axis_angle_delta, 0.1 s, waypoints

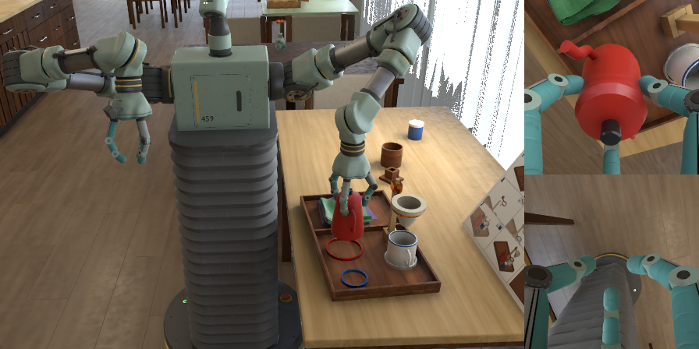R 424 -191 339, 25 0 -97, -70 -70 -18, 38, tips 0 -27 147, 23 13 146, -23 13 147. L 362 333 156, -1 1 -100, -10 99 1, 62, tips 0 38 146, 34 -20 146, -34 -20 146. Base. Camera 1552 88 883, -88 1 -47, 3 100 -2

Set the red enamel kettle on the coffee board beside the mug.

right position: -0.1 0.1 0.0; gripper: 3.8; thumb: 0.0 0.0 0.0; index: 0.0 0.0 0.1; middle: -0.1 0.1 0.0
left position: 1.4 -0.5 -2.2; rotation: -0.58 -0.74 0.34 0.6; gripper: 4.7; thumb: 0.0 -1.8 -0.5; index: -2.2 1.3 -0.8; middle: 2.1 1.3 -0.8
base: 0.0 0.0 0.0
